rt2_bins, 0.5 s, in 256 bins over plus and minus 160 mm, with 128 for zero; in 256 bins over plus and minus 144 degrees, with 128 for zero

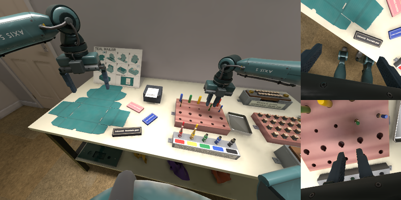R 473 -400 136, 0 0 -100, -39 -92 0, 23. L 506 139 281, 0 0 -100, 0 -100 0, 110. Base. Camera 113 -16 514, 76 -14 -64, -19 -98 0

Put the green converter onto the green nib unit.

0 153 97 97 128 128 128 202 128 128 128 128 128 128 0 128 128 128
